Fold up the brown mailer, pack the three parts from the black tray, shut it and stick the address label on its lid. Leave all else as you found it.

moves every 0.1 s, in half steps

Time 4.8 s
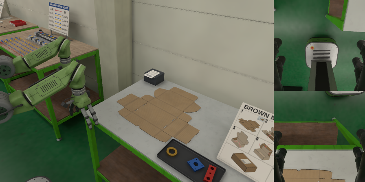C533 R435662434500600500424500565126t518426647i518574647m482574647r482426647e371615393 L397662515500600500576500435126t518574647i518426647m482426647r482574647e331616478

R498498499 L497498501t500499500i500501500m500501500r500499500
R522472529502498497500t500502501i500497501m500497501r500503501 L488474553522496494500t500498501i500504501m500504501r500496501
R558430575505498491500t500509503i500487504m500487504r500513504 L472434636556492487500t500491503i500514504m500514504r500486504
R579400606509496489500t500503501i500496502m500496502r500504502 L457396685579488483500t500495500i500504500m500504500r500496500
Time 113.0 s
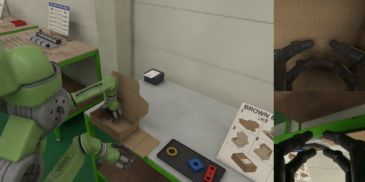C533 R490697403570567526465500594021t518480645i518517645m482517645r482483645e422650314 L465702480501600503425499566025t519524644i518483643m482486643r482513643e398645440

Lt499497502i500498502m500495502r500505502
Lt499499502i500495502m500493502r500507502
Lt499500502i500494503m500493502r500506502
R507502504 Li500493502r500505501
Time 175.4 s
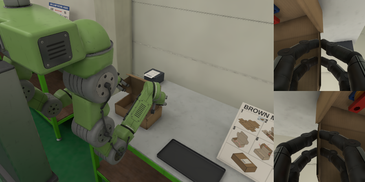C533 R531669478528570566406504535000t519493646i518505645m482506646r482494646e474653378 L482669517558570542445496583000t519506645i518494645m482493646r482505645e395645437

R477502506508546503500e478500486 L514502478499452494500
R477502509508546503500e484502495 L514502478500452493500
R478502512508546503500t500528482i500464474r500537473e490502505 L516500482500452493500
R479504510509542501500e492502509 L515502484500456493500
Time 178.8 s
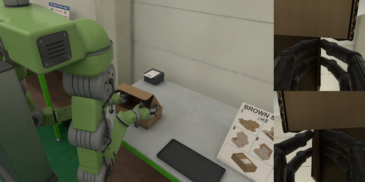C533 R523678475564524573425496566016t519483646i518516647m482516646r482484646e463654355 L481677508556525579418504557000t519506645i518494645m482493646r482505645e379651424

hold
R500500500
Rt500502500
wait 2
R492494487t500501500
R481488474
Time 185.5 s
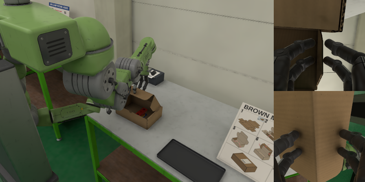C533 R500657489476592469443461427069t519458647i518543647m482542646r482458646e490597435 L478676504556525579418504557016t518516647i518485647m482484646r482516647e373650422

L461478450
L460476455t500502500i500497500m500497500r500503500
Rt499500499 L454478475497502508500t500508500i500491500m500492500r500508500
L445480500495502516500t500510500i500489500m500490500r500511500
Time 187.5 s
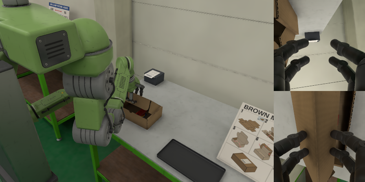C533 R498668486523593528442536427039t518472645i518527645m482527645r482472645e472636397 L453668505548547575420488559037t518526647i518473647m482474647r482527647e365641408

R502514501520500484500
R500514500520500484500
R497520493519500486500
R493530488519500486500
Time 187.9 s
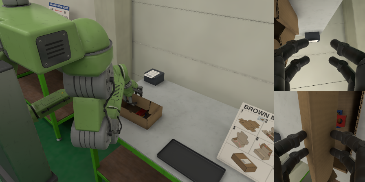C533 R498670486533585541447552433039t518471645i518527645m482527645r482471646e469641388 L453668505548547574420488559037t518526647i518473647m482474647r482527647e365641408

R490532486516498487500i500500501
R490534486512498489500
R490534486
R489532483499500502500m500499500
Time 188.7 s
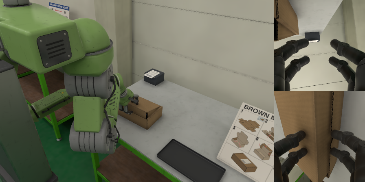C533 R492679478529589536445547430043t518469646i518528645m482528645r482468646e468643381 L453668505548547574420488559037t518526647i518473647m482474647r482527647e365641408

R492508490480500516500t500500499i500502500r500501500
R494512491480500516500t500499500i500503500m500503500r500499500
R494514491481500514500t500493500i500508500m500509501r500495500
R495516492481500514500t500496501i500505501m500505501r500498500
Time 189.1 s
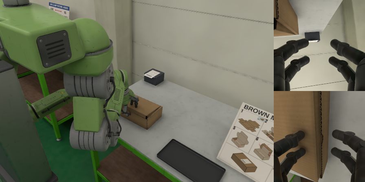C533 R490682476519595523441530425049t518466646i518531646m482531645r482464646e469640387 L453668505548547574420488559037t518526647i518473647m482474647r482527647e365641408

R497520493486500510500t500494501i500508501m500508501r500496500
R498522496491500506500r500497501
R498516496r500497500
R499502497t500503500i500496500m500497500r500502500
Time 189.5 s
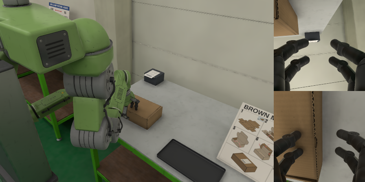C533 R489686475513598517440521423062t518461647i518538647m482538646r482460646e470639390 L453668505548547574420488559037t518526647i518473647m482474647r482527647e365641408

R499488497t500510500i500490500m500490500r500508500
R500472500t500512500i500488500m500488500r500512500
R500456500t500505500i500495500m500495500r500512500
R500446500t500505500i500495500m500495500r500505500
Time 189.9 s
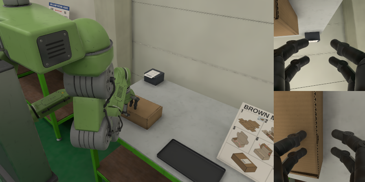C533 R489682475513598516440521423043t518471647i518529647m482530647r482467646e470638390 L453668505548547574420488559037t518526647i518473647m482474647r482527647e365641408

R500450500i500498500r500504500
R499462497t500505499i500493499m500494499r500504499
R499480497t500501500i500499500m500499500r500502500
hold
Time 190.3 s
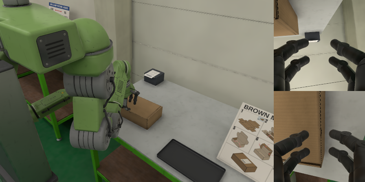C533 R489673475513598517440521423034t518475646i518525646m482525646r482473646e470635392 L453668505548547574420488559037t518526647i518473647m482474647r482527647e365641408

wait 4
L499500497
hold
hold
hold
R499500497 L500502500
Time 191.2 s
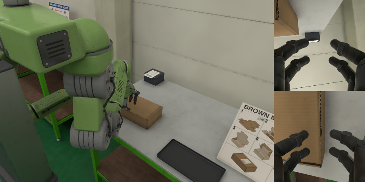C533 R489672475513598516440521423036t518474647i518526647m482526646r482473646e470635392 L453668505548547574420488559037t518526647i518473647m482474647r482527647e365641408

R499508497e501514503 L500510500e502512501
R501522498e501528503 L499520497e500524500
R500534500e501536503 L499532497e500536500
R500540500e501542503 L501540498e500542500
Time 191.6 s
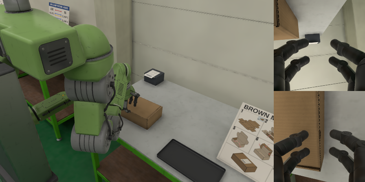C533 R489676475513598516440521423036t518474647i518526647m482526646r482473646e470640392 L453672505548547574420488559037t518526647i518473647m482474647r482527647e365646408

R499550497e500548500 L499550497e500546500
R499556497e501550498 L499556497e500548500
R499552497e500548500 L498552499e500548500
R498554496r500500501e500548500 L498548499e500546500
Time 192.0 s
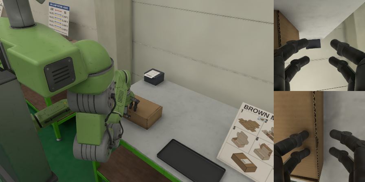C533 R490685475514597518440523424035t518475646i518526647m482526646r482474645e470650392 L453684505548547575420488559037t518526647i518473647m482474647r482527647e365656408

R498570496t500498501e500550500 L502544501e500546500
R499586497r500500503e502552501 L504544505e502546501
R499602497t500501501i500495499m500495499r500502502e502554501 L506546509e500546500
R506506509497500501500t500507500i500489497m500489497r500510500 L505494510e500494500
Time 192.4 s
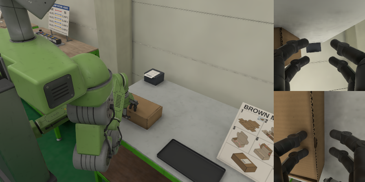C533 R489686475518595523440530426037t518473645i518526647m482526646r482472644e470657392 L452690504548546575420488559037t518526647i518473647m482474647r482527647e365663408

Rt500511498i500483495m500483495r500516498
Rt500511498r500516497 L502498504
Rt500507498r500512498 L499498497
Rt500508498i500494498m500494498r500511498
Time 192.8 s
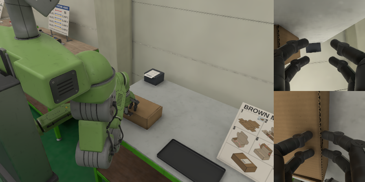C533 R491686477519595524440530426013t518482644i518511642m482511642r482483643e470656392 L453690506548547574420488559037t518526647i518473647m482474647r482527647e365663408

Rt500506499i500495499m500495499r500508499
R498508496t500503500i500497500m500497500r500507499 L502492501
R498498496t500496502i500505502m500505502r500500501 L506470506
R498480496t500490503i500515504m500515504r500492503 L512446515
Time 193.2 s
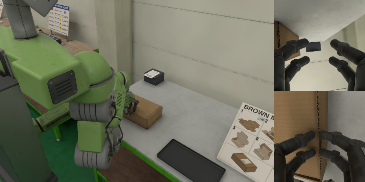C533 R490685477518596523440529425007t518486644i518508642m482509642r482486643e470655392 L453687506548547575420488559037t518526647i518473647m482474647r482527647e365662409

R499448494499500502500t500487503i500519504m500519504r500486503 L520426525
R511428490502500501500t500501502i500501503m500502503r500499503 L531420537496496495500
R535430480505500496500t500511500i500495501m500494501r500510501 L545434551482490484500
R560440470509500494500t500512500i500489500m500489500r500511500 L558450564473484475500
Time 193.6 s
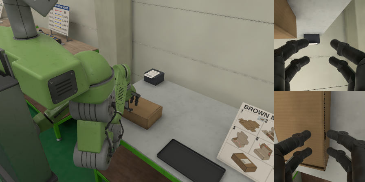C533 R492674475518596524440530426026t518478647i518520647m482521646r482478647e471650393 L458674512548547574418493557037t518526647i518473647m482474647r482527647e376664417

R577452462513500492500t500503499i500495499m500496499r500505499 L563462572471482471500
R587462459514502490500t500510496i500483494m500484494r500515494 L563468575471484471500
R588464457512502489500t500502500i500498500m500498500r500502500 L563470575470484473500
R586464456512502489500t500506498i500492497m500492497r500509497 L562470574471482471500
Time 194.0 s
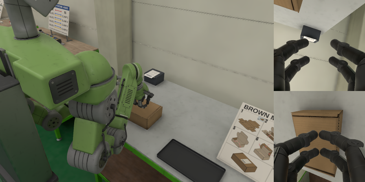C533 R512663466525591533442541430000t518491644i518506644m482507644r482493644e474652387 L474665530549554568413525543037t518526647i518473647m482474647r482527647e395662436

R585464458515502488500t500496502i500506503m500505503r500495503 L562470574471482471500
R580466461512500489500t500498501i500504502m500503502r500497502 L562472574471484471500
R564472468508500491500 L563476575471484471500
R544480476507502493500 L562484574470480469500
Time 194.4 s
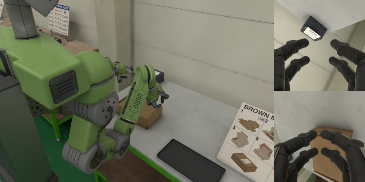C533 R529656458531586541445551434005t518489646i518510646m482510646r482489646e477653384 L489660547553558562417551523037t518526647i518473647m482474647r482527647e410654454

R520490487 L558490569472476463500
L554496564473472456500
L555500562475468455500
R498500499500500500500 L555504562476468456500
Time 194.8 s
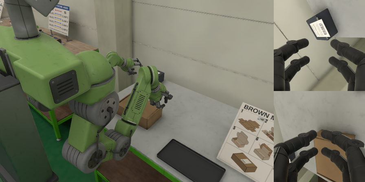C533 R532655457533584542446554435006t518489646i518511646m482511646r482489647e478653383 L500658560557556561431573498037t518526647i518473647m482474647r482527647e419647466

L556508560476468456500
L551508557478470457500
R498498499 L542506546482476465500
L528504530488484475500
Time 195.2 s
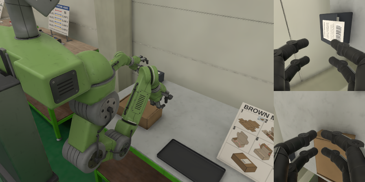C533 R532655457533584542446553435006t518489646i518511646m482511646r482489647e478653384 L513659574559548565463587469037t518526647i518473647m482474647r482527647e427640475

L512502510
hold
hold
hold
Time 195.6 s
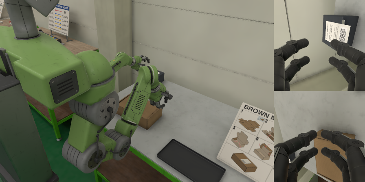C533 R531655457533584543446553435006t518489646i518511646m482511646r482489647e478653383 L515659576559547565468588465037t518526647i518473647m482474647r482527647e428639476

hold
hold
R498500499 L498500499
R498500499 L498500499
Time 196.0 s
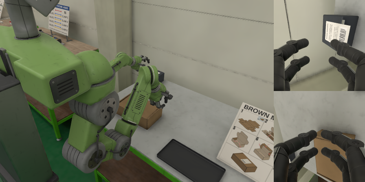C533 R532655457532585542446553435006t518489646i518511646m482511646r482489647e478653384 L515660576559547565468588465037t518526647i518473647m482474647r482527647e428639476

hold
hold
R498502499e504506505 L498502499
R498512499e504516505 L498512499
R498526499e504530505 L498526499500498500500e502528501
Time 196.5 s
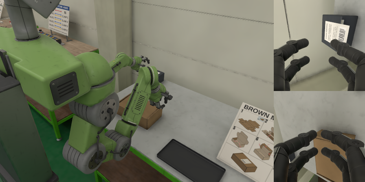C533 R531656457533584543446554435006t518489646i518511646m482511646r482489647e478655384 L515660576559547565468588465037t518526647i518473647m482474647r482527647e428641476

R498540499e502544504 L498540499e502540501
R498552499e502552501 L499550497e502548501
R498556499e498554499 L498556499e499550502
R499552497e500550500 L498552499e501548503
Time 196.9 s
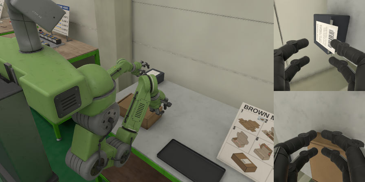C533 R531667457532585542446553435006t518489646i518511646m482511646r482489647e478666384 L515672576559547566468588465037t518526647i518473647m482474647r482527647e429651476

R499548497e500548500 L498548499e501546503
R498544499e502544501 L499542497e501544503
R498536499e502540504 L499536497e501542503
R498524499e506532506 L498524499e501534503
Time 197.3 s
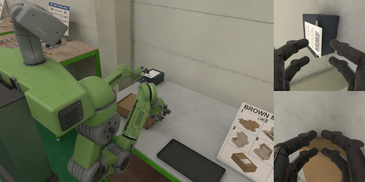C533 R531677457533584542446553435006t518489646i518511646m482511646r482489647e478676384 L515682576559547566468588465037t518526647i518473647m482474647r482527647e429661476

L498508499
hold
hold
R499500497
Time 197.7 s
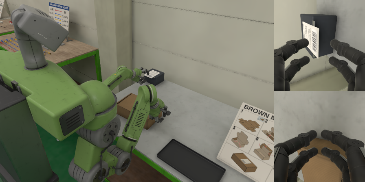C533 R531678457533584542446553435006t518489646i518511646m482511646r482489647e478677384 L515683576559547566468588465037t518526647i518473647m482474647r482527647e429663476

hold
L502500501501500498500t500496500i500503500m500503500r500496500
L510506514503500495500t500495500i500505500m500505500r500495500
L520512525506500494500t500498500i500502500m500502500r500498500
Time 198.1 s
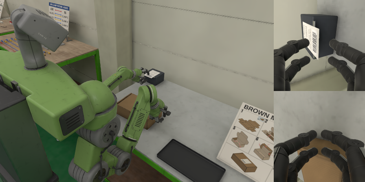C533 R532678457533584542446553435006t518489646i518511646m482511646r482489647e478677384 L516684578559546566470589466032t518523647i518475647m482476647r482524647e429663477

L524514530506500494500t500496499i500506499m500506499r500494499
L523512527506502494500t500499500i500502500m500502500r500498500
L512506515t500496499i500506499m500505499r500494499
L502500504502500497500t500500501i500500501m500499500r500501500
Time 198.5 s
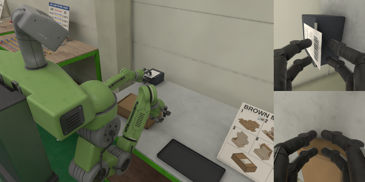C533 R532678457533585542446553435006t518489646i518511646m482511646r482489647e478677384 L521686583561541567473591469025t518521646i518480646m482480646r482520646e433659481

Li500499500r500501500
Lt500498500i500502500m500502500r500498500
Lt500494500i500505500m500504501r500496500
Li500505500
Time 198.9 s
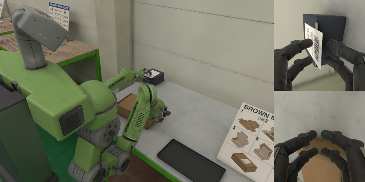C533 R532678457533584542446553435006t518489646i518511646m482511646r482489647e478677384 L521686583562540568474592470021t518518647i518481646m482481646r482518646e433659481

Lt500495500i500505500m500504500r500496500
Lt500494500i500505500m500505500r500496500
Lt500494500i500505500m500506500r500496500
Lt500495500i500505500r500496500
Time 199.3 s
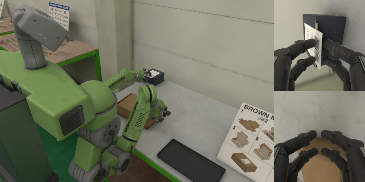C533 R532678457533584542446553435006t518489646i518511646m482511646r482489647e478677384 L521686583562540568474592470008t518511647i518487647m482486647r482514646e433659481

Lt500494500i500505500m500505500r500496500
Lt500495500i500505500m500506500r500496500
Li500505500m500506500r500496500
Lt500499499i500500499m500503499r500495500
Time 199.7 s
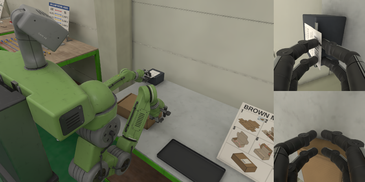C533 R532678457533584542446553435006t518489646i518511646m482511646r482489647e478677384 L521686583562540568474592470000t518506647i518491647m482491647r482510646e433659481

Lt500499499i500500499m500500499r500495500
Lt500498499i500502499m500503499r500498500
Lt500493498i500510497m500510497r500495498
L498498499t500490496i500516494m500517493r500490495
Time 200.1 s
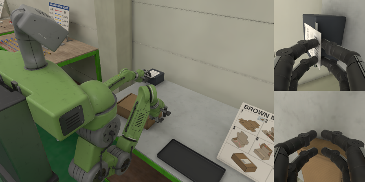C533 R532678457533584542446553435006t518489646i518511646m482511646r482489647e478677384 L521686583562540568474592470000t518506647i518491647m482491647r482507647e433659481

Lt500487494i500519491m500520490r500485492
hold
Li500517492
Lm500518491
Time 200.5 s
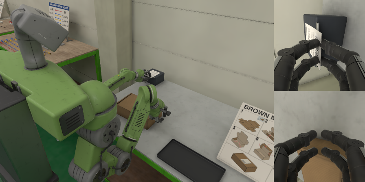C533 R532678457533584542446553435006t518489646i518511646m482511646r482489647e478677384 L521686583562540568474592470000t518505647i518493646m482493647r482506646e433659481

hold
hold
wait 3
L495498497
L491486492
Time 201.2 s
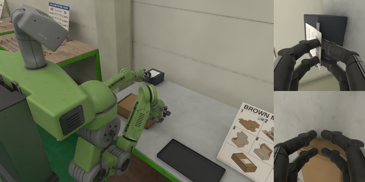C533 R532679457532585542446553435006t518489646i518511646m482511646r482489647e478677384 L521685583562540568474592470000t518505647i518493646m482493647r482506646e433659481

L487474487
L483462482
L485450483
L488444485
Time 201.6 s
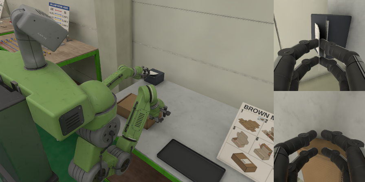C533 R531678457533584543446554435006t518489646i518511646m482511646r482489647e478677384 L518677580562540568474592470000t518504646i518493647m482494646r482505645e430661479

L490442486
L490450489
L491462492
L494478494
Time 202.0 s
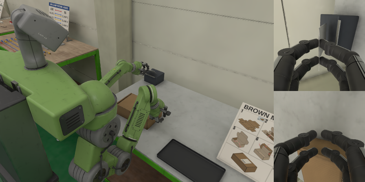C533 R532678457532585542446553435006t518489646i518511646m482511646r482489647e478677384 L516668578562540568474592470000t518504646i518493647m482494646r482505645e429660478

hold
hold
hold
hold
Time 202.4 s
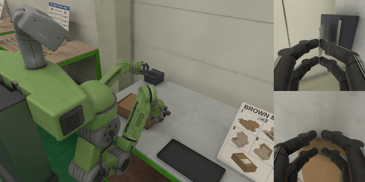C533 R532678457532585542446553435006t518489646i518511646m482511646r482489647e478677384 L516668578562540568473592470000t518504646i518493647m482494646r482505645e429659478

hold
L498496499
hold
hold
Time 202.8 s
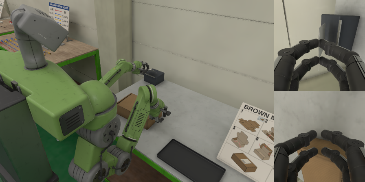C533 R532678457533584542446553435006t518489646i518511646m482511646r482489647e478677384 L516667578562540568474592470000t518504646i518493647m482494646r482505645e429659478

Li500518491m500516492r500487494
R498496499 L499494497
R498488499e502490501 L498488496e502488501
R498478499e502478501 L497476498e502476501
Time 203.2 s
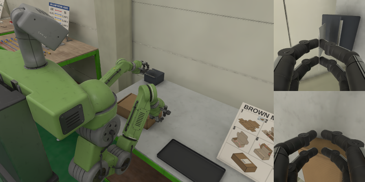C533 R532677457532585542446553435006t518489646i518511646m482511646r482489647e478677384 L516666578562540568473592470000t518504647i518493647m482494646r482505645e429658478

R498468499e502468501 L498466499e502464501
R498460499e502460501 L498458499e503456502
R499450497e502454504 L499450497e503452502
R499442497e504450505 L498442499e503450502
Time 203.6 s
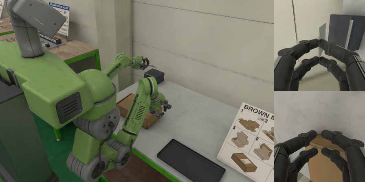C533 R532667457532584543446553435006t518489646i518511646m482511646r482489647e478668384 L516656578562540568474592470000t518504647i518493647m482494646r482505645e429650478

R498444499e502450504 L498444499e502450504
R498450499e501452503 L498450499e503452502
R498456499e502456501 L498456496e502454501
R499456497e502456501 L499454497e502454501
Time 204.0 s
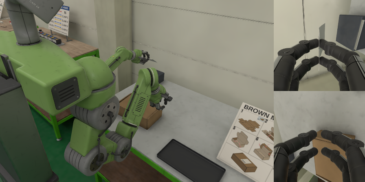C533 R531656457532584543446553435006t518489646i518511646m482511646r482489647e478657385 L516645578562540568474592470000t518504647i518493647m482494646r482505645e429640478

R499456497e502458501 L498456499e503454502
R498456499e502458501 L498454499e503454502
R498456499e502456501 L497456498e502456501
R498456499e502456501 L498454496e502454501
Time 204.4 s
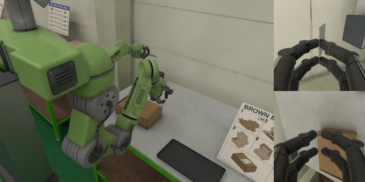C533 R532648457532584543446553435006t518489646i518511646m482511646r482489647e478648385 L516637578562540568474592470000t518504647i518493647m482494646r482505645e429630478

R499452497e502456501 L498452499e503452502
R499454497e502456501 L498454499e503454502
R498458499e500458500 L498458499e502456501
R498458499e502458501 L499458497e502456501
